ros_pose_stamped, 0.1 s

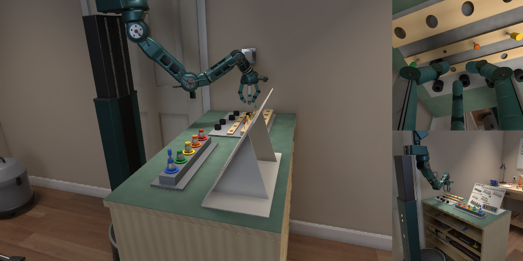R 549 259 981, -1 0 -100, -69 -72 1, 31, tips 0 -24 152, 21 12 152, -21 12 152. Base. Camera 905 -1141 1332, -41 85 -33, 91 42 -7
pose: {position: {x: 0.5492, y: 0.2586, z: 0.9810}, orientation: {x: 0.929, y: -0.371, z: -0.002, w: 0.003}}
gripper: {position: 0.0314}
thumb: {thumb_x: 0.0000, thumb_y: -0.0236, thumb_z: 0.1518}
index: {index_x: 0.0208, index_y: 0.0120, index_z: 0.1521}
middle: {middle_x: -0.0212, middle_y: 0.0122, middle_z: 0.1523}
base: {forward: 0.0000, left: 0.0000, turn_left: 0.000}

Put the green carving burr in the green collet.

pose: {position: {x: 0.5552, y: 0.3125, z: 0.9769}, orientation: {x: 0.932, y: -0.363, z: -0.001, w: -0.001}}
gripper: {position: 0.0311}
thumb: {thumb_x: 0.0000, thumb_y: -0.0237, thumb_z: 0.1518}
index: {index_x: 0.0203, index_y: 0.0117, index_z: 0.1521}
middle: {middle_x: -0.0211, middle_y: 0.0124, middle_z: 0.1523}
base: {forward: -0.0001, left: 0.0000, turn_left: 0.000}
